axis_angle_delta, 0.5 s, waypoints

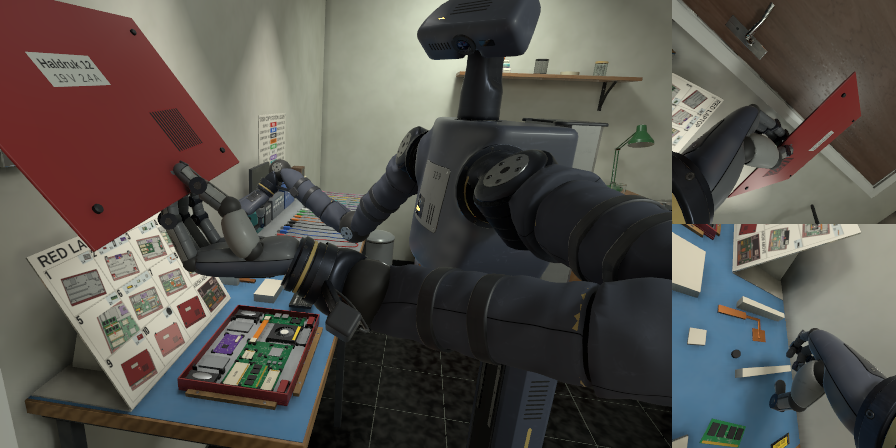R 514 -545 103, 16 -18 -97, 75 66 1, 25, tips 17 19 106, 16 74 108, 6 44 74, -10 40 66, -21 39 60. L 483 321 443, 49 -14 86, -86 3 50, 0, tips 15 -41 124, 21 -53 125, 5 -51 125, -11 -48 118, -28 -53 108. Base. Camera 376 724 522, -11 -95 -29, -99 10 4

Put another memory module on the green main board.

right position: -5.0 -5.6 -1.8; rotation: 0.68 0.65 0.35 10.3; gripper: 2.5; thumb: 0.0 0.0 0.0; index: 0.0 0.1 0.0; middle: 0.0 0.0 0.0; ring: 0.0 0.0 0.0; little: 0.0 0.0 0.0
left position: -0.1 0.0 0.1; rotation: 0.00 -1.00 0.02 0.2; thumb: 0.3 -3.8 -2.3; index: -0.2 2.0 -1.0; middle: 0.0 1.3 -0.8; ring: 0.0 0.2 -0.2
base: 0.0 0.0 0.0
